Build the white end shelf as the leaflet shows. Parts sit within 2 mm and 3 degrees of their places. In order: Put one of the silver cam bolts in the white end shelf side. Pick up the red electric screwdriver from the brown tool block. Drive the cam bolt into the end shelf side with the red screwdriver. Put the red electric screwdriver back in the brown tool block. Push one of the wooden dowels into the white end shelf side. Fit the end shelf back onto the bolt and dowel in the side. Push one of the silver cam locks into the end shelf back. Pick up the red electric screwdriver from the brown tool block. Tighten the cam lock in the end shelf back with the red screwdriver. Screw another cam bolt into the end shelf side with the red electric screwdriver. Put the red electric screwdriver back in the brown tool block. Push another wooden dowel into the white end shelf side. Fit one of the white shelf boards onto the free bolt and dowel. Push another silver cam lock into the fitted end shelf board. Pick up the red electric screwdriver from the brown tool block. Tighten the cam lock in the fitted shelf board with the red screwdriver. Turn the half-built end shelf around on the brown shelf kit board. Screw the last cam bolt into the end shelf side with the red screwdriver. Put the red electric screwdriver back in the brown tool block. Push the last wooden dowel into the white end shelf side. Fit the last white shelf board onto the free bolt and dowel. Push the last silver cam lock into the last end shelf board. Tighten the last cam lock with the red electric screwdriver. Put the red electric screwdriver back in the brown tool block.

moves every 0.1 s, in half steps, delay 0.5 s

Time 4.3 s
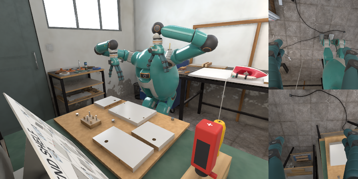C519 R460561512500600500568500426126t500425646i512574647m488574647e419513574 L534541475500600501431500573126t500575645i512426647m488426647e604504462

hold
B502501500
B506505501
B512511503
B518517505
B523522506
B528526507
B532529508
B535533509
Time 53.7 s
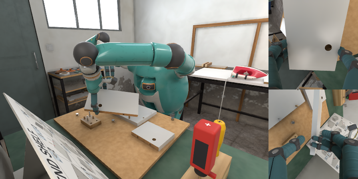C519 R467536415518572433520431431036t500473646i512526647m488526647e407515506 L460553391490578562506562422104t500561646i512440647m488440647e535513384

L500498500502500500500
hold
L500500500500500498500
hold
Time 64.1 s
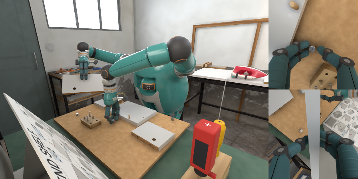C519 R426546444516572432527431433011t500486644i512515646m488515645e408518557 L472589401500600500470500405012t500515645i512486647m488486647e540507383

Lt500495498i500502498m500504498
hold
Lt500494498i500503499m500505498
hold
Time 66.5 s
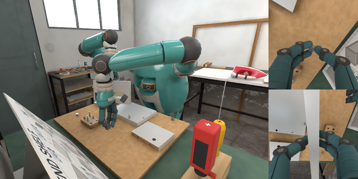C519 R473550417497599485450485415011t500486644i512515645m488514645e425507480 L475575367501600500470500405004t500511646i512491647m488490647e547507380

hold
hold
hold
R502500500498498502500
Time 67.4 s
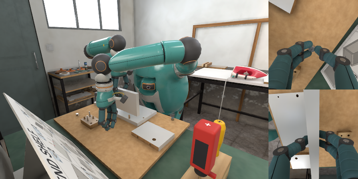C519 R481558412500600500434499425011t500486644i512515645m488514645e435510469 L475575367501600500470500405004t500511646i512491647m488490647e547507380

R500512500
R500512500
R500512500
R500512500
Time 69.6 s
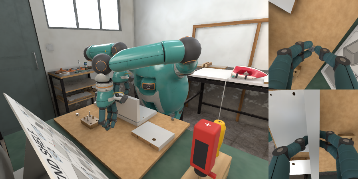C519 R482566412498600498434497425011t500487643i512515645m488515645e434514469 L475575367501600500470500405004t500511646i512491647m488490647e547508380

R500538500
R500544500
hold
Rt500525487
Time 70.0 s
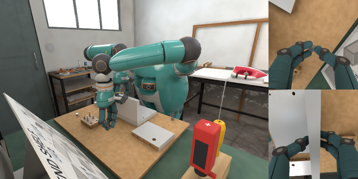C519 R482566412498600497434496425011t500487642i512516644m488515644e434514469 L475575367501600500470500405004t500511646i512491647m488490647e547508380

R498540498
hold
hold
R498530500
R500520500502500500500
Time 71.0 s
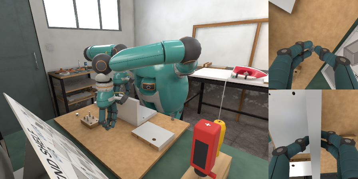C519 R482567412498600497434496425011t500488642i512516644m488516645e433514469 L475575367501600500470500405004t500511646i512491647m488490647e547508380

R502452500506496496500t500528483i500479491
R510460499502482500500i500480492m500481492
R516470499502466500500
R524480497500454498500
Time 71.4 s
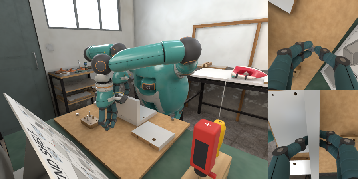C519 R482563412506600506435509425012t500485644i512515645m488514645e434515468 L475575367501600500470500405004t500511646i512491647m488490647e547508380

R530486496500450498500e529492484
R536492498502450500500e533492482
R538496498502450500500
R540498496502450500500
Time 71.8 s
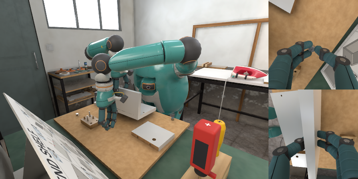C519 R484556412505600508449509415012t500485645i512514645m488514644e438512466 L475575367501600500470500405004t500511646i512491647m488490647e547507380

R540498496502450500500e537492484 L500500500
R540502498502450500500t500530481i500481492m500482493e535480488 Le496492504
R540502498502450500500e536484490
R540500496502448498500 L500498500500502500500
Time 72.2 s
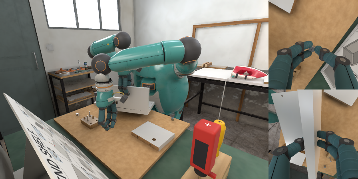C519 R491555411502600509479509403012t500485645i512514645m488514644e444511463 L475575367501600500470500405004t500511646i512491647m488490647e547508380

R540504496502448498500
R538504496500450500500
R536504498500450502500
R534504500502450500500 L500500502
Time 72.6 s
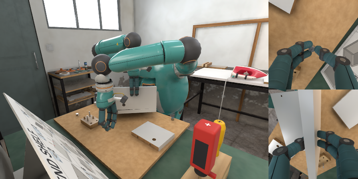C519 R499556410498600509517510402012t500485645i512514645m488514645e451508460 L474575367500600500470500405004t500511646i512491647m488490647e547506381

R528504499502452500500 Li500502500m500506498
R518510499502462500500
R510516499500474500500
R504524500500486500500
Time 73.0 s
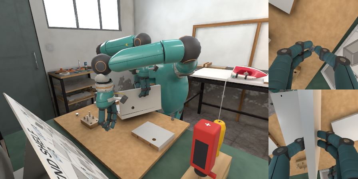C519 R508557409495600508552509415012t500485645i512514645m488514645e458510457 L475575367501600500469500405004t500511646i512491647m488490647e547507381

R500526502498496498500t500531481i500482493m500482493e490508501
R498522502494500494500
R498516502491500490500
R498512502491500488500t500529481i500480492
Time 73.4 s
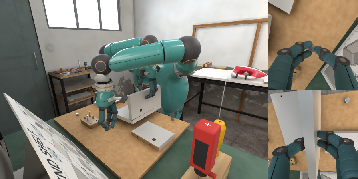C519 R512560409493600506574509433012t500485645i512514645m488514645e461513455 L475575367501600500469500405004t500511646i512490647m488490647e547507381

R498510502491500488500
Rt500527483i500478491m500479491
R500508500498500498500
hold
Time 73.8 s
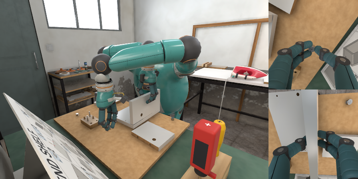C519 R512566409498600502576503435012t500487644i512516646m488516646e457516456 L475575367501600500469500405004t500511646i512490647m488490647e547507381

hold
R502504500 L500494502498510502500
R500498502500500498500 L502488504494524504500
R494488506494500492500 L505480510492536508500
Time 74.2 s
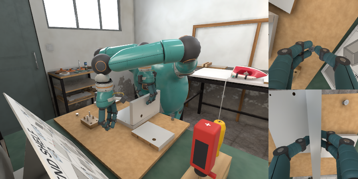C519 R512566409503600496576495435011t500488643i512517646m488516646e452517457 L475575367501600500469500405004t500511646i512490647m488490647e547507381

R485476513487500487500i500477490 L509476516491546511500
R475462521481500479500 L511472523491550511500
R467456528479500473500 L511470525489552511500
R464456532476500471500 L513470527488552509500
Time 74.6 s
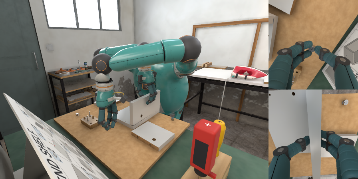C519 R512566409505600496576494435011t500488643i512517646m488517646e451517457 L475574367498600497458497409004t500511646i512490647m488490647e548506381

R462460534474500471500 L515470527490552509500
R460464536474500471500e414526577 L515470527491552511500
R458466536476500469500e420532582 L516470529491552511500
R456470538476500469500 L516472531491552511500
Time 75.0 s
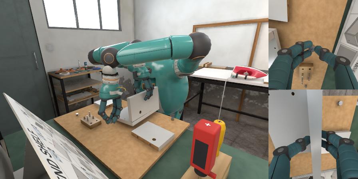C519 R508560413518597483574475437011t500488643i512517646m488517646e437519465 L477568371490599493432488428004t500511646i512490647m488490647e556503380

R454476539474500471500 L516472531491552511500
R454480539474500471500 L516472531489552511500
R454484541476500469500 L516472531489552511500e538494504
R454488541476500471500t500526485i500476489m500477490 L516474531490552509500
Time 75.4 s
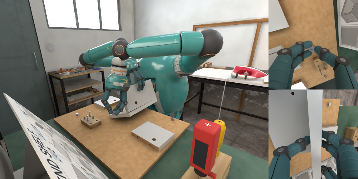C519 R498551421541584464564445446011t500488643i512517646m488517646e419525481 L480561378478597491409476465004t500511646i512490647m488490647e566502379

R456492536477500473500 L516474531490552509500
R465496528481498477500 L514476531491552511500
R477498519487500485500 L514476531491552511500
R491498511494500492500 L514478531491552511500
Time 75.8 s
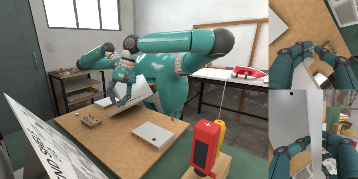C519 R490548428555567451551426456011t500488643i512517647m488517646e406537503 L482556384468595494405468499004t500511646i512490647m488490647e575501379

R496498504 L514478531491552511500
L514480531489554511500e524500505
L514480531489554511500
L512482531491552511500i500503499
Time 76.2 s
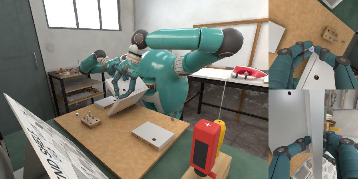C519 R483547435565551443539414467011t500488643i512517647m488517647e402547522 L485550391460592501415463537004t500511646i512490647m488490647e582502380

L510486532490552509500
L508488532489552511500
L508490532489552511500
L508494530491554511500
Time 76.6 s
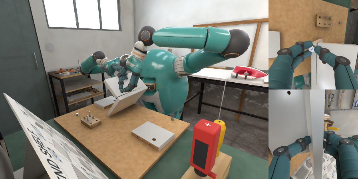C519 R482547435565550443538413468011t500488643i512517647m488517647e402548523 L488546398455589510439461569004t500511646i512490647m488490647e587503381

L503500528491554511500
Rt500525485i500475488m500477488 L499508526491550511500e490504497
L497514524490548509500
L495516520492538506500
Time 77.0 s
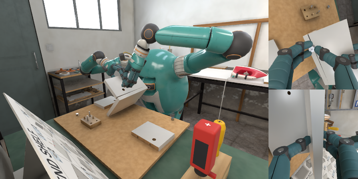C519 R482547435565550443538413468011t500488643i512517647m488517647e402548523 L490543405455587521473464590004t500511646i512491647m488490647e588504380

L495516512494526506500
L496510504496514504500
L500504502
hold
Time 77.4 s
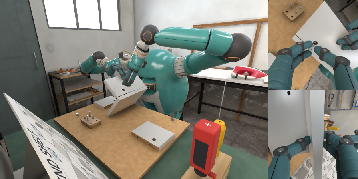C519 R482547435565550443538413468011t500488642i512517647m488517647e402548523 L490544411458585531511470595004t500511646i512491647m488490647e586506379

Rt500524486
L500500500
L498506500502502506500
L496512502505506510500
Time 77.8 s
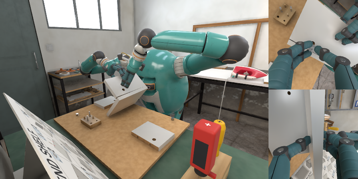C519 R482547435565550443538413468011t500488642i512517647m488517647e402548523 L489546413460585534524474593004t500511646i512491647m488490647e584507378

L498516504505508514500
L496518504505508516500
L498516504505506514500
L498512502503504510500
L498506500502502506500
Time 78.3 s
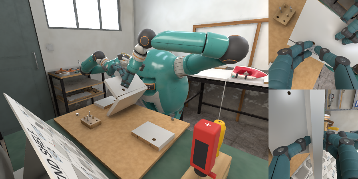C519 R482547435565550443538413468011t500488642i512517647m488517647e402548523 L489547413458584535526473593004t500511646i512491647m488490647e586509378

hold
L500502502
L498504504
L498504504
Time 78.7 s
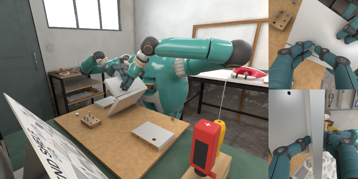C519 R482547435565550443538413468011t500488642i512517647m488516647e402548523 L488551414452578540533473591004t500511646i512491647m488490647e589512378

L498504504
hold
hold
L500500500
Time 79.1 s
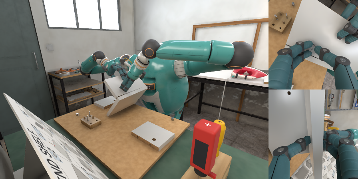C519 R482547435565550443538413468011t500488642i512517647m488516647e402548523 L487551414451577541534473590004t500511646i512491647m488490647e589512378

Rt500524487i500475487m500476488
Lt500496499m500504499
Lt500499500i500501500m500501500
Lt500501500i500499500m500499500
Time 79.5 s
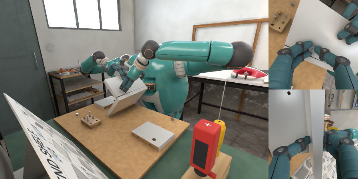C519 R482547435565550443538413468011t500488642i512517647m488516647e402548523 L487552414451577541534473590004t500511646i512491647m488490647e589513378

Lt500502500i500498500m500498500
Lt500504500i500496500m500497500
Lt500505500i500495500m500496500
Lt500506499i500494499m500494499
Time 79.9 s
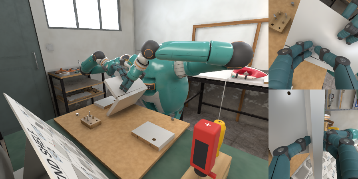C519 R482547435565550443538413468011t500488643i512517647m488516647e402548523 L487552414451577541534473590004t500511646i512491647m488489647e589513378

Lt500505499m500496499
Lt500502500m500499500
Li500499500
Lt500499500m500501500
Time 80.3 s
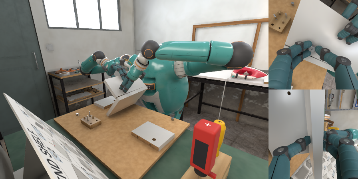C519 R482547435565550443538413468011t500488643i512517647m488516647e402548523 L487552414451577541534473590011t500515646i512487647m488486648e589513378

hold
Rt500523488
hold
hold
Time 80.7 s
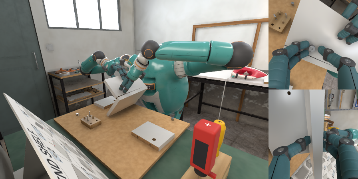C519 R482547435565550443538413468011t500488643i512517646m488516647e402548523 L487552414451577541534473590019t500519645i512483646m488483647e589513378

L504494498
L508486494
L507486488496498500500
L505492486492496500500
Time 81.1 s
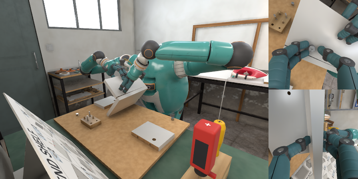C519 R482547435565550443538413468011t500488643i512517646m488516647e402548523 L487552414451577541534473590018t500518645i512483647m488484647e589513378

L499498484490494503500
L495502484488492503500
L495502486488492501500
L497502490490492501500
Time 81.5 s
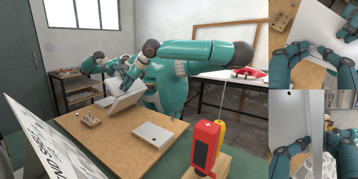C519 R482547435565550443538413468011t500488643i512517646m488516647e402548523 L488550413451577540534474591018t500518645i512483647m488484647e590512378

L496506496
L494510502
L494510506
L494510506
